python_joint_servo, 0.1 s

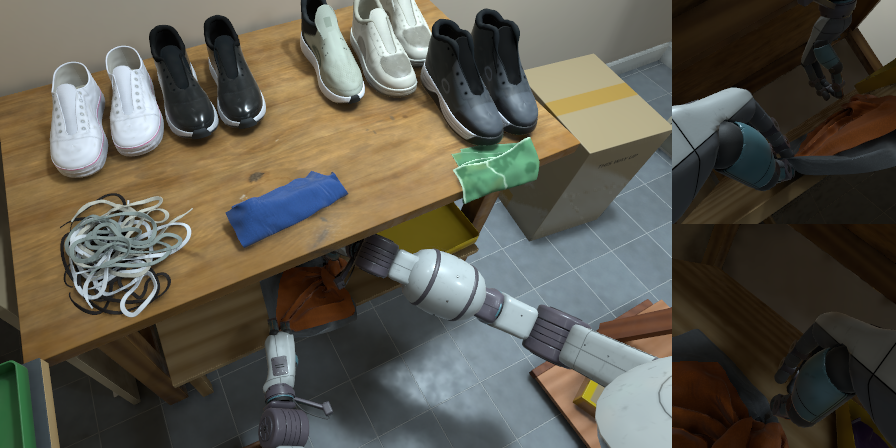R joints 81 10 -45 88 2 -60 36, 930 90 429, 30 7 -95, 92 23 31, 13, tips 21 38 153, 30 74 155, 6 68 155. L joints 36 37 -11 111 -2 -12 36, 765 274 390, 67 -17 -72, -70 18 -69, 0, tips 21 -50 153, 30 -70 154, 6 -68 154. Torso joints 90. Base. Camera 342 345 1495, 50 -25 -83, -43 -90 1
right.servo_j([1.421, 0.181, -0.790, 1.544, 0.036, -1.047, 0.635])
right.gripper.move(0.013)
right.move_thumb(0.021, 0.038, 0.153)
right.move_index(0.030, 0.074, 0.155)
right.move_middle(0.006, 0.068, 0.155)
left.servo_j([0.630, 0.648, -0.201, 1.933, -0.033, -0.210, 0.623])
left.gripper.move(0.000)
left.move_thumb(0.021, -0.050, 0.153)
left.move_index(0.030, -0.070, 0.154)
left.move_middle(0.006, -0.068, 0.154)
torso.move(0.090)
base.move(0.000, 0.000, 0.000)

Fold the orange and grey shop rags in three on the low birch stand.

right.gripper.move(0.004)
right.move_thumb(0.021, 0.043, 0.153)
right.move_index(0.030, 0.069, 0.155)
right.move_middle(0.006, 0.065, 0.154)
left.servo_j([0.627, 0.646, -0.199, 1.933, -0.035, -0.208, 0.622])
left.gripper.move(0.027)
left.move_thumb(0.021, -0.033, 0.153)
left.move_index(0.030, -0.083, 0.154)
left.move_middle(0.006, -0.083, 0.154)
